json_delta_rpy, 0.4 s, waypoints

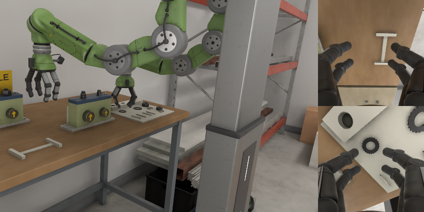R 524 -132 45, 0 0 -100, -56 -83 0, 42, tips 19 -29 147, 18 29 147, -18 29 146, -18 -29 147. L 487 352 164, -1 0 -100, -100 -1 1, 70, tips 18 43 146, 18 -43 146, -18 -43 146, -18 43 147. Base. Camera -428 957 426, 54 -80 -25, -81 -58 9

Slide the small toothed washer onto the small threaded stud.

{"right": {"position": {"x": 0.0, "y": 0.0, "z": -22.0}, "rotation": {"roll": -0.1, "pitch": 0.0, "yaw": -0.5}, "thumb": {"thumb_x": 0.0, "thumb_y": 0.6, "thumb_z": 0.1}, "index": {"index_x": 0.0, "index_y": -0.8, "index_z": -0.1}, "middle": {"middle_x": 0.0, "middle_y": -0.1, "middle_z": 0.2}, "ring": {"ring_x": 0.0, "ring_y": -0.1, "ring_z": -0.1}}, "left": {"position": {"x": -0.2, "y": 0.2, "z": 0.9}, "rotation": {"roll": 0.2, "pitch": -0.3, "yaw": 0.2}, "thumb": {"thumb_x": 0.0, "thumb_y": 0.2, "thumb_z": 0.0}, "index": {"index_x": 0.0, "index_y": 0.1, "index_z": -0.1}, "middle": {"middle_x": 0.0, "middle_y": -0.4, "middle_z": 0.0}, "ring": {"ring_x": 0.0, "ring_y": 0.8, "ring_z": 0.0}}, "base": {"forward": -0.1, "left": -0.1, "turn_left": 0.0}}
